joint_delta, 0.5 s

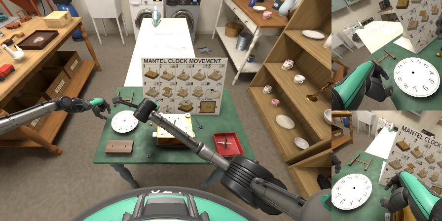R joints 27 1 -55 88 -8 -76 74, 463 105 965, 6 25 -97, 98 -22 0, 12, tips 15 27 123, 16 65 124, 6 43 73, -10 40 65, -21 39 59. L joints 43 60 -70 77 96 -28 -10, 505 307 911, -7 -26 -96, -97 26 0, 10, tips 16 -29 123, 16 -65 124, 6 -43 73, -10 -40 65, -21 -40 58. Torso joints 436. Base. Head 0 52. Camera 77 1 1489, 62 0 -78, 0 -100 0

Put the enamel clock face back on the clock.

R545470410358496578634505t499497501i499504501m500500500r500500501l500500501 L501499497499493500511506t499504501i499496501m500500502r500500502l500501501 B500500500 E500500
